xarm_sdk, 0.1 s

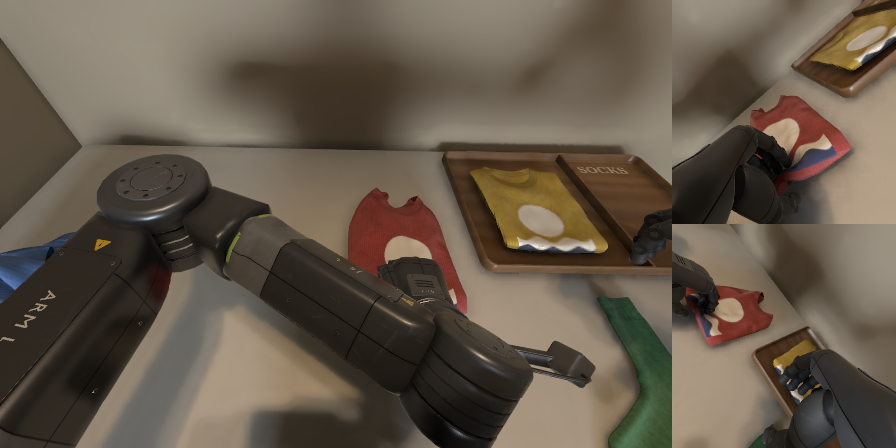R 358 -356 943, 1 0 -100, 91 42 0, 55, tips 15 12 124, 21 82 125, 4 82 125, -12 82 122, -28 84 109. L 387 -95 813, 19 -2 -98, -98 8 -19, 30, tips 15 -25 124, 21 -70 125, 4 -70 125, -13 -70 122, -27 -72 109. Base. Head 0 36. Camera 198 25 1210, 65 -2 -76, 0 -100 2
right.set_servo_cartesian([358.4, -356.3, 943.2, 179.7, 0.2, 115.1])
right.set_gripper_position(484)
right.move_thumb(14.7, 12.0, 124.1)
right.move_index(21.5, 81.6, 125.1)
right.move_middle(3.9, 81.7, 124.9)
right.move_ring(-12.3, 82.4, 121.6)
right.move_little(-27.7, 84.4, 109.5)
left.set_servo_cartesian([387.0, -95.1, 813.5, -169.0, -0.1, -94.5])
left.set_gripper_position(268)
left.move_thumb(14.9, -24.6, 124.3)
left.move_index(21.2, -69.7, 125.4)
left.move_middle(4.0, -70.0, 125.2)
left.move_ring(-12.7, -69.9, 121.5)
left.move_little(-27.4, -72.0, 109.4)
base.move(0.0, 0.0, 0.0)
head.move(-0.1, 35.6)

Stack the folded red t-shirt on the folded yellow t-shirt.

right.set_servo_cartesian([358.5, -356.3, 943.5, 179.7, 0.2, 115.1])
right.set_gripper_position(487)
right.move_thumb(14.8, 12.1, 124.1)
right.move_index(21.4, 81.0, 125.2)
right.move_middle(3.9, 81.4, 124.9)
right.move_ring(-12.3, 82.2, 121.6)
right.move_little(-27.5, 84.4, 109.5)
left.set_servo_cartesian([381.4, -93.7, 827.5, -171.2, 0.1, -97.1])
left.set_gripper_position(311)
left.move_thumb(14.9, -21.3, 124.3)
left.move_index(21.2, -72.1, 125.4)
left.move_middle(4.1, -71.3, 125.2)
left.move_ring(-12.7, -72.8, 121.5)
left.move_little(-27.5, -73.9, 109.4)
base.move(0.0, -0.1, 0.0)
